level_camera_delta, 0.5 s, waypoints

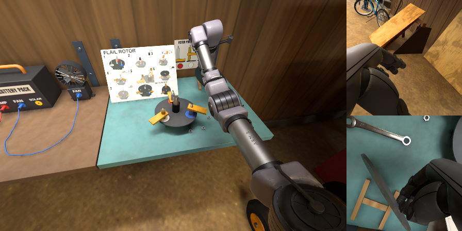R 197 370 761, 19 54 82, -13 84 -52, 0, tips 15 52 120, 22 60 125, 5 59 124, -11 54 121, -30 58 110. L -563 333 -273, -82 57 3, 3 0 100, 96, tips 15 12 123, 26 -105 124, 5 -106 125, -16 -106 122, -40 -102 103. Base. Head -58 45. Camera 581, 0 71 71, 100 0 0

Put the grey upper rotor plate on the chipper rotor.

R502504502498500500521t500477505i501507500m500505501r499511500l498508500 L501500500t500500500i500500500m500500500 B500500500
